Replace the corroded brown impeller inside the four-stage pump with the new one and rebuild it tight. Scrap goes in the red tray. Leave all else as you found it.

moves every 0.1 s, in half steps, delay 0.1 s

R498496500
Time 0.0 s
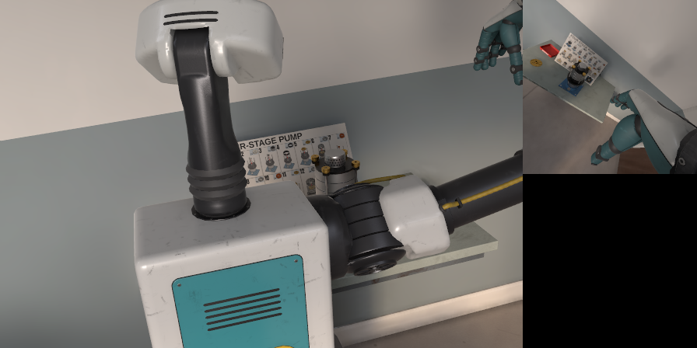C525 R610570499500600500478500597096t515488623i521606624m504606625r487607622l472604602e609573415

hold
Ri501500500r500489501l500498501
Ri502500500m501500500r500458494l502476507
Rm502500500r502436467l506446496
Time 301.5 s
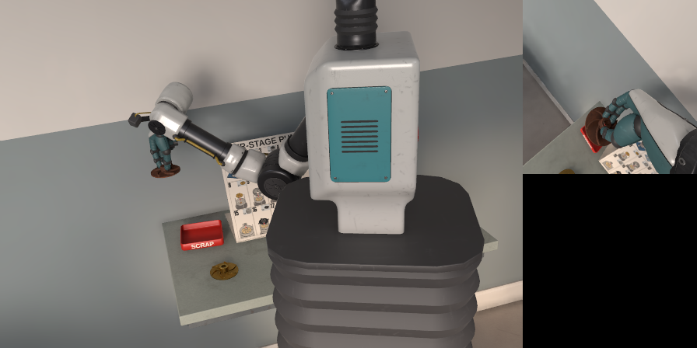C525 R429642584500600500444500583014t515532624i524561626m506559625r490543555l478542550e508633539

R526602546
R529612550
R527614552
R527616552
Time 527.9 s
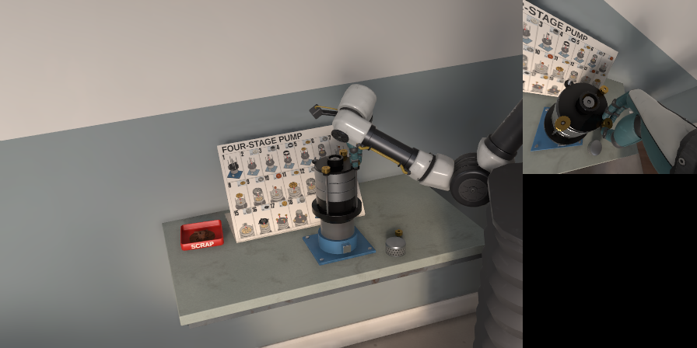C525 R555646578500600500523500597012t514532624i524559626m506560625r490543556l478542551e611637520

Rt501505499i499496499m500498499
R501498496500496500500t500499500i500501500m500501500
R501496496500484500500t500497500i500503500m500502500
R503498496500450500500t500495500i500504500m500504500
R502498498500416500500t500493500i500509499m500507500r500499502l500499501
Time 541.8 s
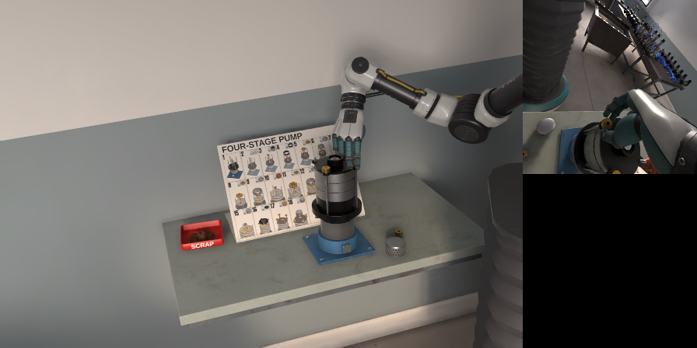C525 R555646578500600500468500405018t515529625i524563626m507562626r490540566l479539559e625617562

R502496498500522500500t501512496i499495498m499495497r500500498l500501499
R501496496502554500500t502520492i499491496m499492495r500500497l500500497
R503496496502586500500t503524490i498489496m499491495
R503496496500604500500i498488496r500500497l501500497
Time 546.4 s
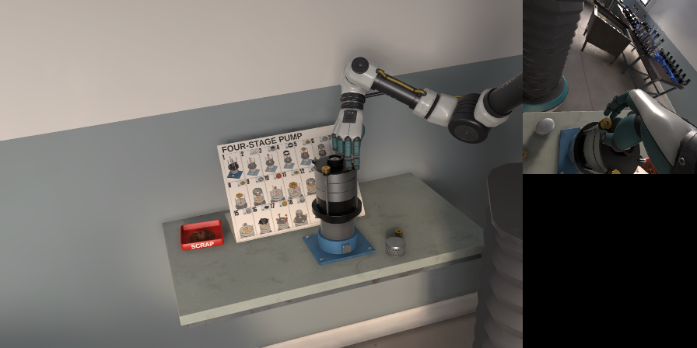C525 R555646578500600500467500406027t514525624i524568625m506568625r490540566l478539559e625617562

hold
hold
R499498496500498500500t501503500i500497500m500495500
Rt501509500i500496500
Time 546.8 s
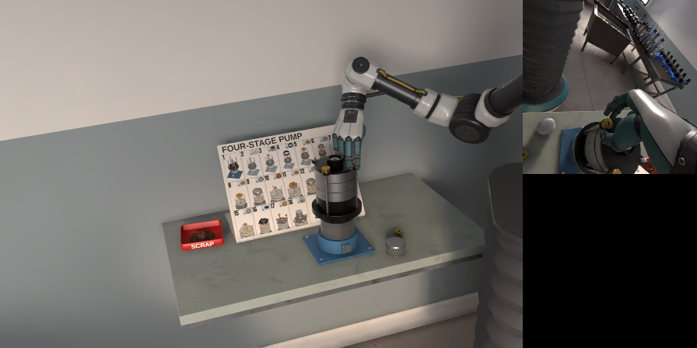C525 R555646578500600500467500405026t515526624i524567625m506567625r490540566l478539559e625617562

R500496498t500504500m500495500
R502496498502502500500t500500501i500496500m500495500
R503496496502510500500t500497500i500496500
R503496496500522500500i500496500
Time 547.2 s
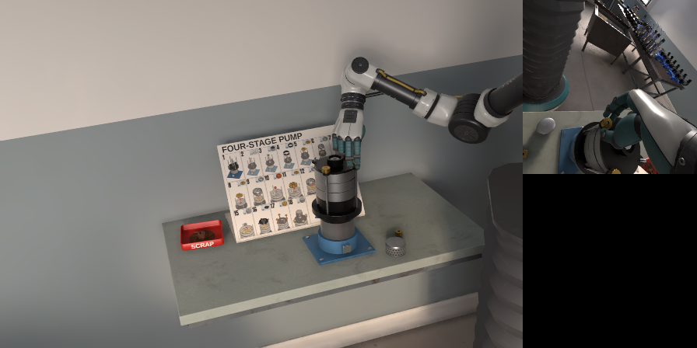C525 R555646578500600500466500406018t515528625i524562625m506561625r490540566l478539559e625617562

R502496498500554500500t501508498i499498499m500497498
R502498498500586500500t502519495i498495498m499493497r500501498l500500498
R502498498500604500500t503527491i498491496m499489495r500500497l501500497
R503496496500608502500i498490496
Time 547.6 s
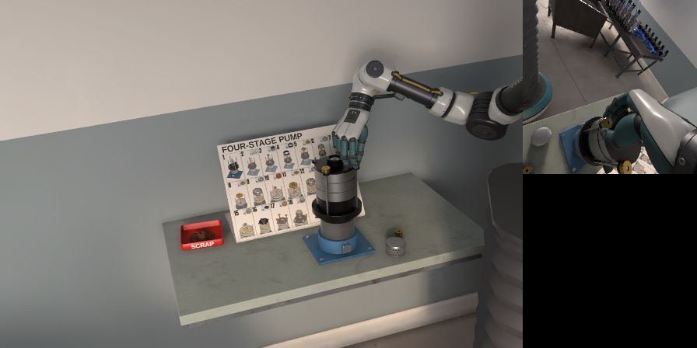C525 R555647579501600500426501433013t515532624i523561625m506560625r490540564l479539558e641617566

R501496496500608502500i498489496m500488494r500500497l501501498
R499496494502606502500t503522492i498488496r500500497l500500498
R497496495502606500500l500500498
R497496495500608500500r499500497l500500498
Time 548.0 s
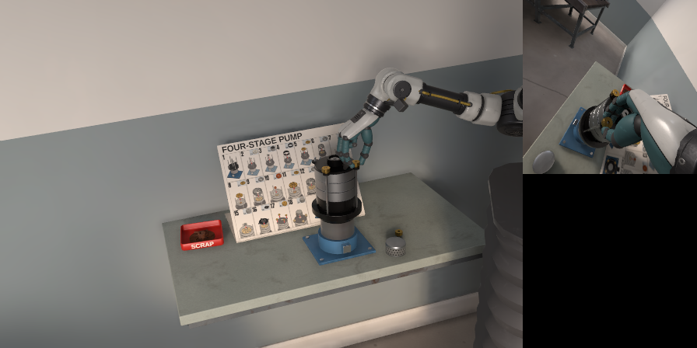C525 R555647579500600500400500499012t513532624i524560624m506559625r491540561l479540555e654620563

R499496496500610500500
R499496496502612500500i498490497r500501497l500501498
R498496498502612500500
R498496498500612500500
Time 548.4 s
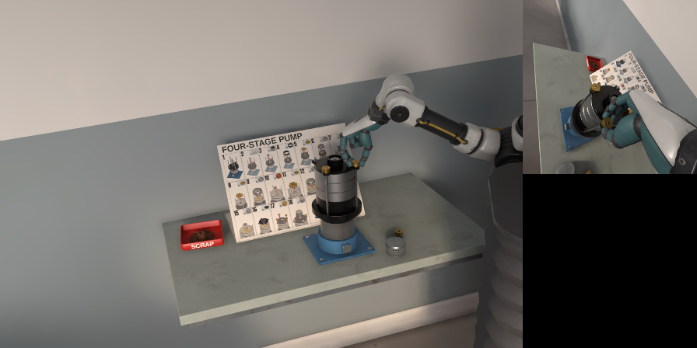C525 R555646578499600500425500567012t513532624i524559625m507559625r490541558l479541553e640637540

R498496498500610498500t506522492i498491496m499489495r500501499l500501498
R498496498500610498500t506520493i498492497m499490496r499501499
R498496498501612496500t506519493
R498496498500606498500r499501499
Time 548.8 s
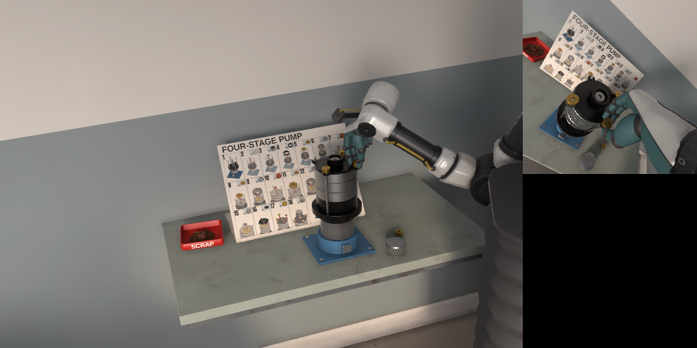C525 R555647578499600499490500599012t514532624i524559625m506559625r490542557l478542551e619639523

R496494497500574498500m500491496
R498494498502534498500
R498496498500508498500
hold
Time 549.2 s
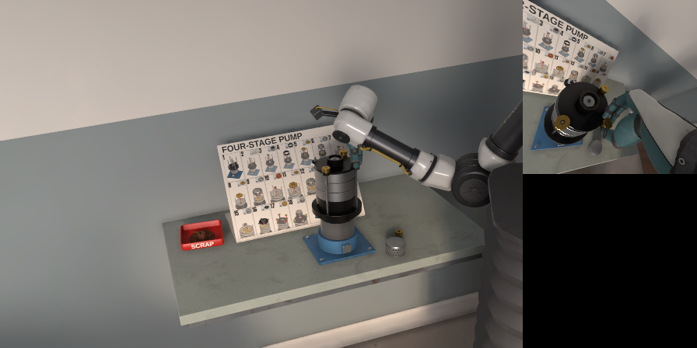C525 R555647578500600500523500597012t514532624i524559625m507559625r490542556l478542551e612637520

hold
Rt503511497i499496499m499495498
Rt500501500i500499500m500499500
R496496497500496500500t500498500i500502500m500502500
R498496498500484500500t500496500i500504500m501504500
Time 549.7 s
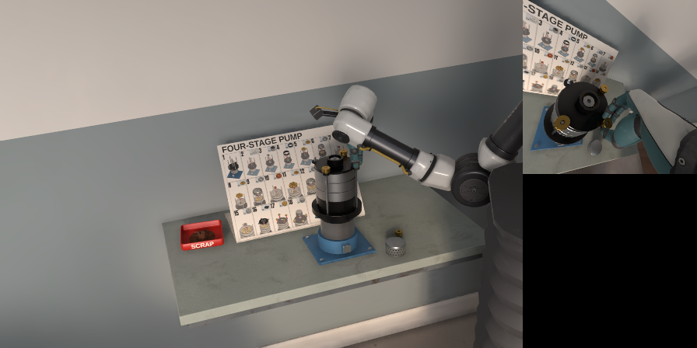C525 R555646578500600500523500597014t513530624i524560625m506560625r490542556l478542551e612637521

R498496498500450500500t501495500i500507500m500508500r500499502l500499501
R499496496500414498500t502495500m500508500r500499504l500499504
R501498496500392498500t501498500m500505500l500499503
R503496496500390500500t501500500i499502500r500499507l501499505
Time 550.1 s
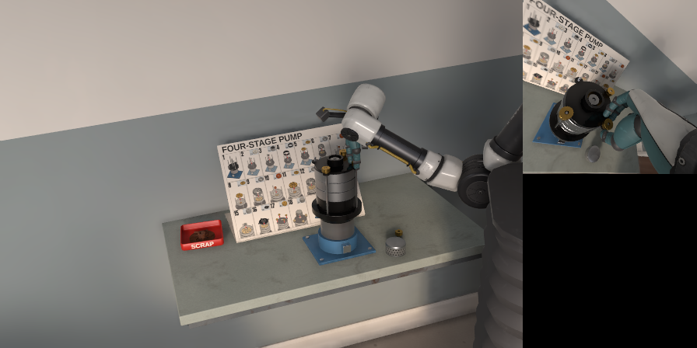C525 R555646578500600500484500599027t514525624i524567625m506568625r490541559l478541553e622640524

R502496498500390500500r500499505
R503496496500388500500m500499500r500499505l500500503
R501498496500388500500l500500502
R499498496498388500500l500500502
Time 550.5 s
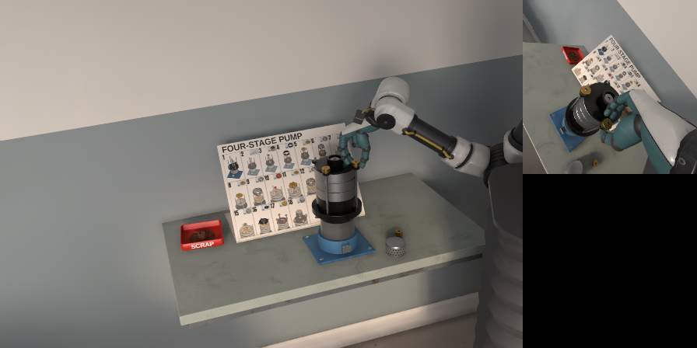C525 R555646579500600501421500562027t515526624i523568625m506567625r490540565l478540557e644635545

R497498495496388499500
R497498495498390500500m500506501
R496498497498392500500m500506501
R496498499498394500500m500503501l501499501
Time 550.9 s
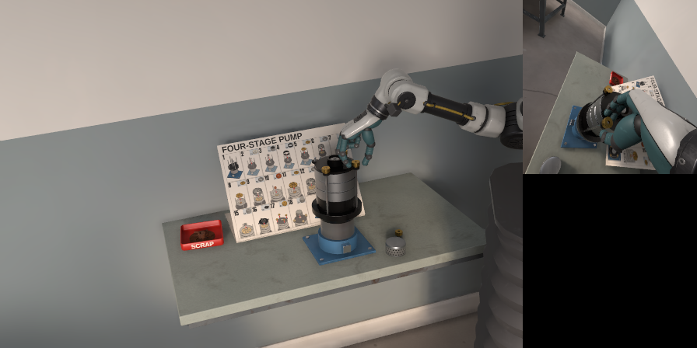C525 R556646578500600501400501491027t515526624i523568625m506567625r490540566l478540559e653618565

R498496502498392500500m500500501
R498496500498392502500m500499500
R498496498498390500500
R499496496498392500500
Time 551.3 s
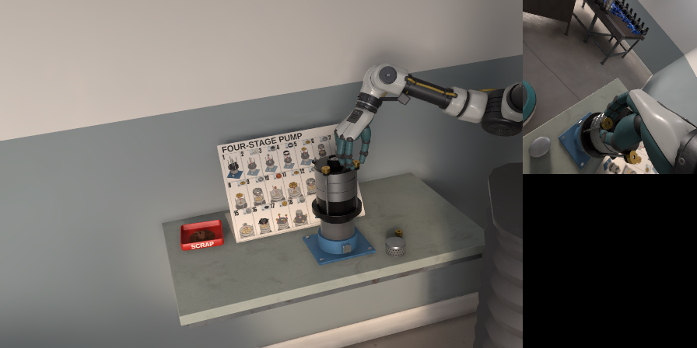C525 R555646578500600500431500428027t515526624i523568625m506568626r490540566l479539560e636617565

R499496496500426500500
R501496496500466500500
hold
hold
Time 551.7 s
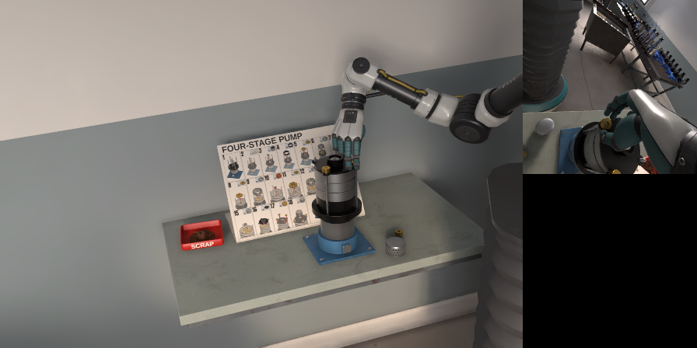C525 R555646578500600500468500405027t515526624i523568625m506568625r490540566l479539560e625617563

R502496498
hold
Rt500504500i500497500m500495500
Ri500492500
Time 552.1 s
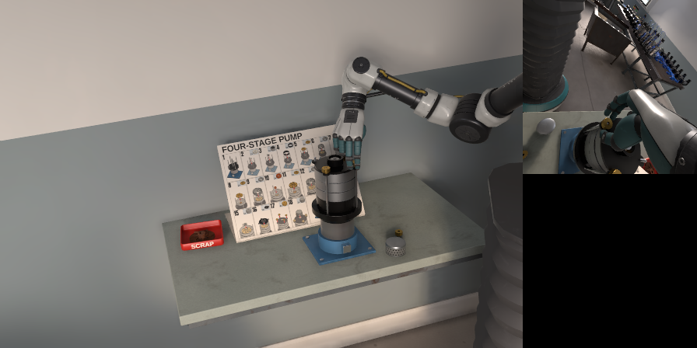C525 R555646578500600500467500405027t515526624i523568625m506568625r490540566l479539560e625617562

R500496498500498500500t500504500i500497500m500495500
Rt500504500i500496500m500495500
R502498498500502500500i500497500
R503498496502510500500t500503499i500499500m500499499
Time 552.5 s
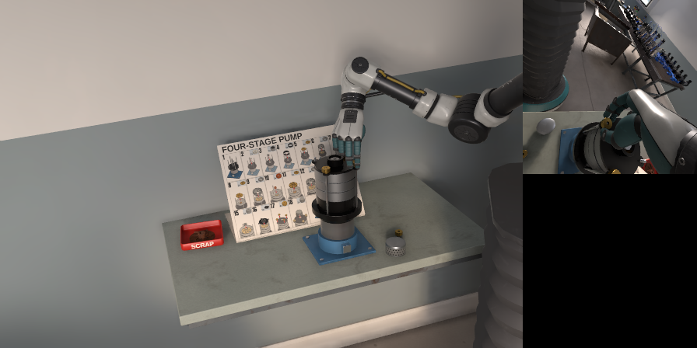C525 R555646578500600500468500405017t515530624i524563625m506561625r490540566l479539560e624617562

R501496496502520500500t501512496i499495498m500496497r500501498l500500498
R500496498500550500500t502521492i498491496m500492495r500500497
R502498498500582500500t503524491i498490496m499491495l501500497
R503496496500602500500t503520493m499493497r500500497l501501497
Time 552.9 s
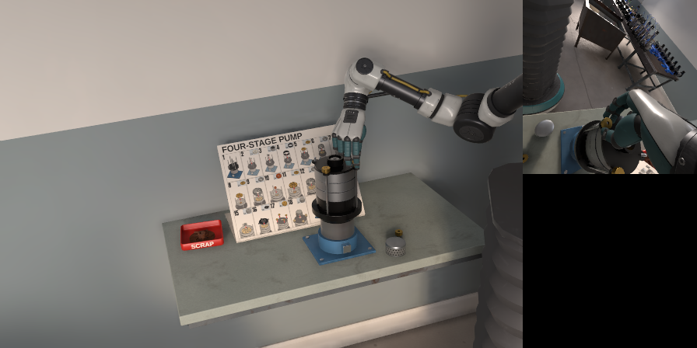C525 R555647579500600500447500415013t514532623i523561625m506559623r490540564l479539558e635617565

R503496496500610500500t503514496i499492498m500495499r500500497
R501496496500608502500t504516494i499491497m500494498l500500498
R499496494502606502500t504520493i499489497m500492497r500500497l500500498
R499496494502606500500t505522492i498488496m500490496l500500498
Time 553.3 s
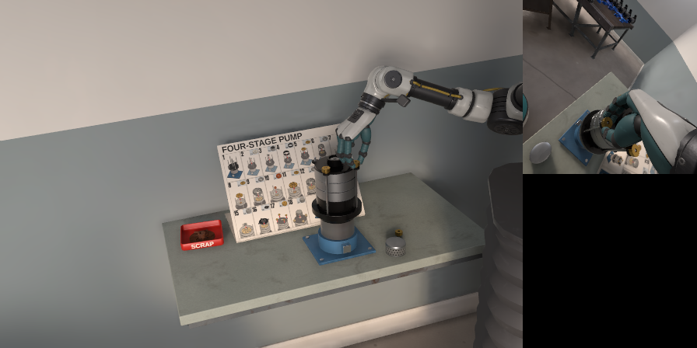C525 R555646579500600500404500471013t514533623i524562625m506559624r490540561l479540555e653617566

R497496495500608500500i498487496m500490496r500501497l500501498
R497496495500610500500l500501498
R499496496502612500500
R499496496502614500500t506523491i498489496r500501498l500501498
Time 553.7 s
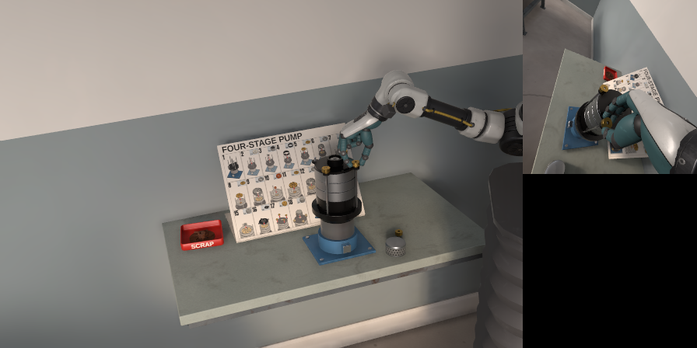C525 R555646579500600500409500541012t513532624i524560625m506559624r490541558l478541552e646633548

R499496496500614498500
R497496495500610498500
R496498497500612498500i497488496r500502499
R496496497500612498500
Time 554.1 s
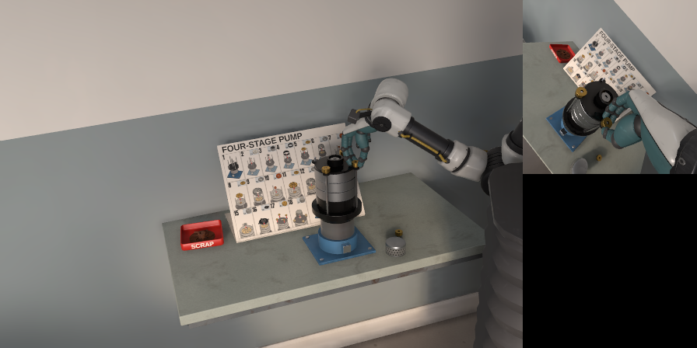C525 R555646578499600500461500592012t514532624i524560625m506558624r490541556l478541551e625640525

R496496497500608498500
R496496497500578498500
hold
R496496497498510498500
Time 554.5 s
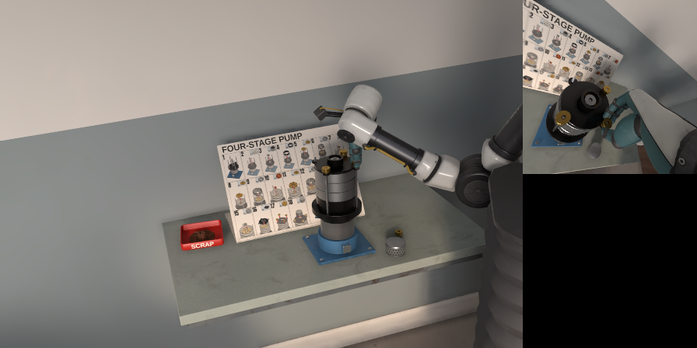C525 R555646578499600501521500598012t514532624i523560625m506558624r490543556l478541551e612637521

hold
Rt507523492
Rt504514496i499493498m500495498
Rt501502500i500499500m500499500
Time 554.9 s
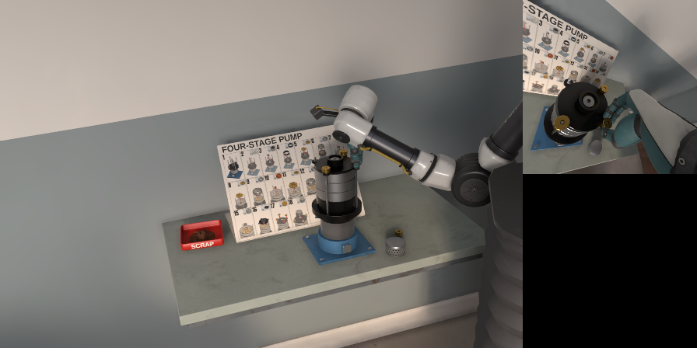C525 R555646578500600500523500597012t514532624i523560625m506558624r490543556l478541551e612637521

Rt500498500i500502500m500502500
R496496497500494500500t500497500i500504500m500504500
R499498496500476498500t500495500i500506500m500507500r500499501l500499501
R499498496500438498500t501495500m500508500r500499502
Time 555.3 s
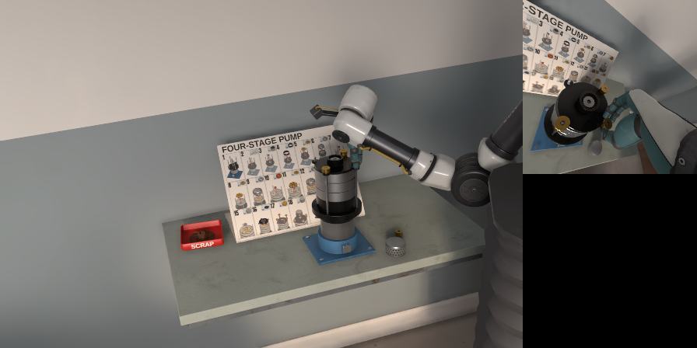C525 R555646579499600500520500598019t513529624i523563625m506562624r490543556l478541551e613637521

R501498496498408498500t501497500m500506501r500498506l500499504
R503496496500392500500m500503501r500499505l501499504
R505496497500390500500t501501500l501499506
R503496496500388500500r500498503
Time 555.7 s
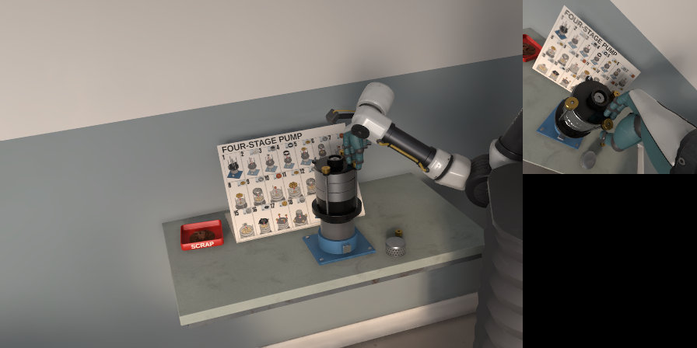C525 R555646578500600500461500592028t514525624i523567625m506568625r490541561l478540555e629640529

R500496498500388500500r500498503l500499504
R499498496498388500500r500499503l500500502
R499498496498388500500
R497498493498388500500
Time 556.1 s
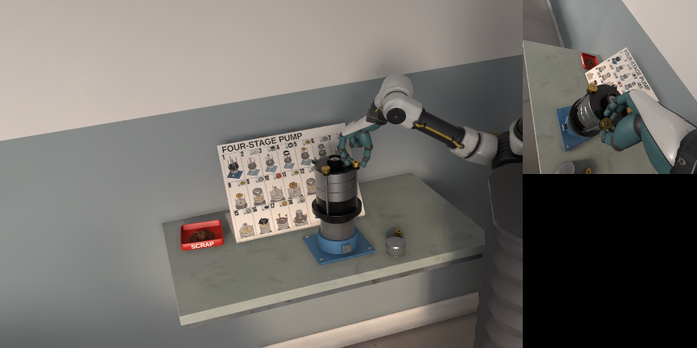C525 R556646579501600501409500541024t515526624i523567625m506563624r490539564l478539559e650629553

R496498497498388500500m501506502r500501501
R496498499498392500500m501506501
R496498501498392500500m500501500
R498496500498390500500
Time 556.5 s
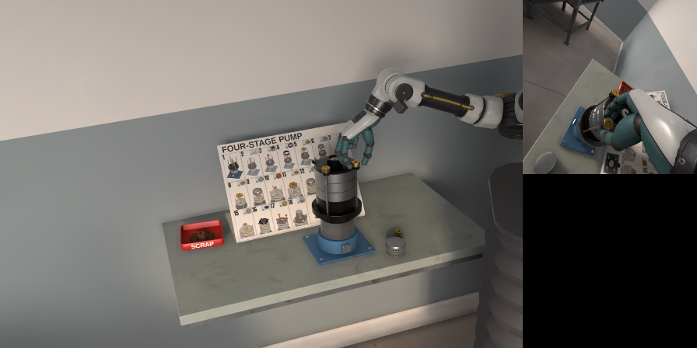C525 R555646578500600501405501469027t515526624i523567625m507569626r490540565l478539559e650616567

R498496498498390500500
R498496498498390500500m500499500
R498496498498402500500
R499496496498438500500
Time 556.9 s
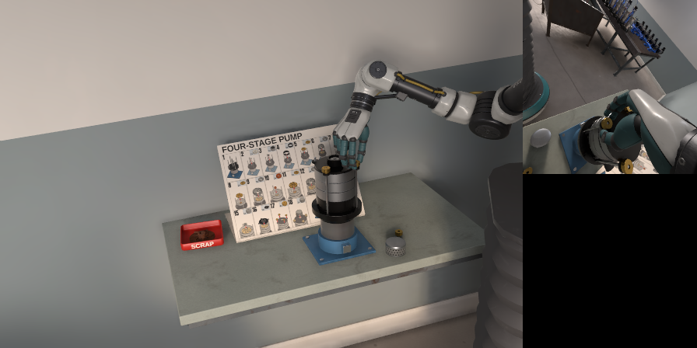C525 R555646578500600500450500413027t515526624i523567625m506568625r490540566l478539559e629617563

R503496496500474500500
hold
hold
hold
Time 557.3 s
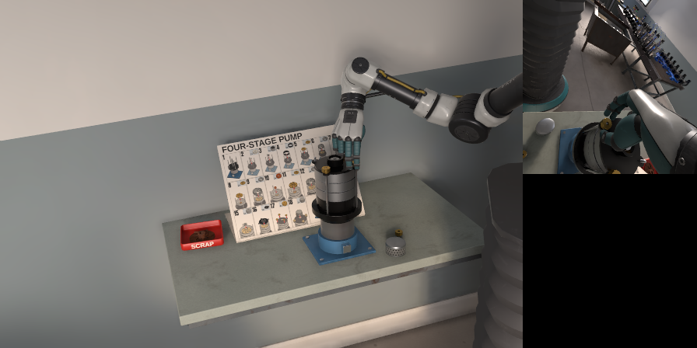C525 R555646578499600500468499405026t515526624i523567625m506568625r490540566l478539559e625617563

hold
Rt500504500i500495500m500495500
hold
Rt500504500i500495500m500495500
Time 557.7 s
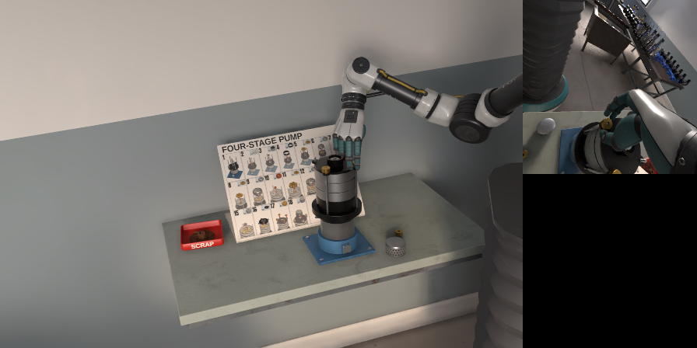C525 R555646578500600500467500405023t515528624i523565626m506565625r490540566l478539559e625617562

Rt500504500i500496500m500495500
R500496498500508500500t501510497i500495498m500495498
R500496498500520500500t503526490i498488495m499489494r500500497l501500498
R502498498502554500500t504532486i498485494m499487493
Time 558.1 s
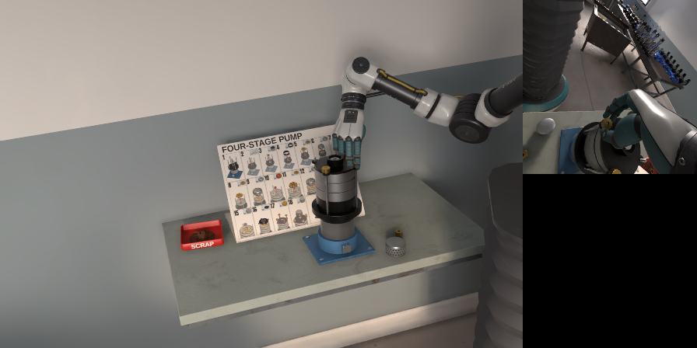C525 R555646578500600500464500407015t515531624i524561625m506560625r490540565l478539559e627617563

R503496496502586500500t504530487l501500497
R503496496500604500500t504531486i497483493m499488494r500500497
R501496496500610500500t505532485m499487494l501500498
R501496496500608502500t506533483i497482492m499486492r500500497l500500498
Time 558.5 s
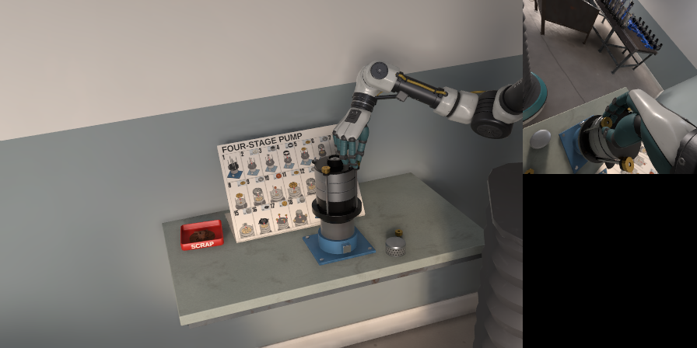C525 R555647579501600500420501440012t513533623i523561625m506559624r491540562l479539556e647616567

R499496494502606502500t507536482i497479491m500483492r499500497l500500498
R499496496500608502500t506533484i497480492m500484493l500500498
R497496493500610500500t508531486m500487494r500501497l500501498
R497496493500608500500t508528488i497484494m500489495r500501498l500501498
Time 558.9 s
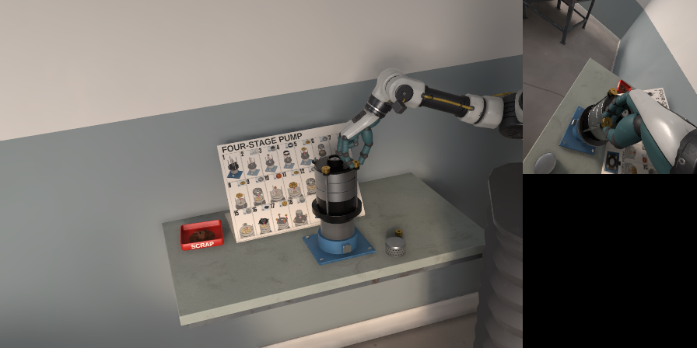C525 R555647579500600499400500508010t512534623i524560625m505557623r490540559l479539554e653624559

R497496495502610500500t508524491i498486495m501492497
R497496495502612500500t507522492i498487495m501494497r500501499l500501499
R497496495500612498500t507519493i498488496m500495497l500501499
R495496495500610498500t506517495i497490497m500496498r500501499
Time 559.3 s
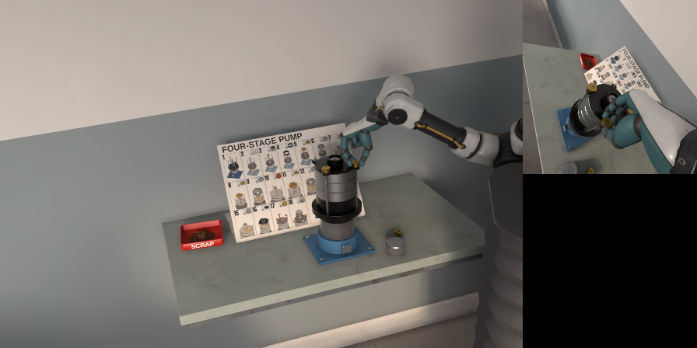C525 R556646579499600500432499573011t513533623i525560625m506558624r490541557l478541552e635640534

R494496497500610498500t506515496r499501499l500501499
R496496497500612498500m501496499
R496496497498608498500m501497499r499501499
R496496497500574498500t506515496i498491497r500501500
